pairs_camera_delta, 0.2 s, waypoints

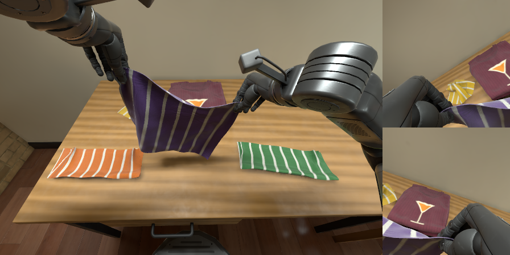R 123 -55 418, -31 50 81, 14 -82 55, 0, tips 15 43 124, 23 51 126, 3 46 125, -13 47 122, -27 49 110. L -149 -113 341, -2 57 82, 15 82 -56, 0, tips 14 -42 125, 23 -51 126, 3 -47 125, -12 -47 122, -28 -49 110. Base. Head 0 46. Camera 1373, 0 -65 -76

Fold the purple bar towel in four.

R: position x=+7 y=+6 z=-16 rotation rx=-1.0 ry=+3.4 rz=-6.1 thumb thumb_x=+3 thumb_y=+27 thumb_z=-14 index index_x=-3 index_y=-16 index_z=-7 middle middle_x=+2 middle_y=-7 middle_z=-4 ring ring_x=+0 ring_y=+0 ring_z=+0 little little_x=+0 little_y=+0 little_z=+0 | L: position x=+1 y=+25 z=+13 rotation rx=-0.4 ry=-1.1 rz=-1.4 grip=+1 thumb thumb_x=+4 thumb_y=-30 thumb_z=-15 index index_x=-4 index_y=+18 index_z=-8 middle middle_x=+1 middle_y=+7 middle_z=-3 ring ring_x=+0 ring_y=-1 ring_z=+0 little little_x=+0 little_y=+0 little_z=+0 | base forward=+0 left=+0 turn_left=+0.0 | head pan=-0.2 tilt=+0.0
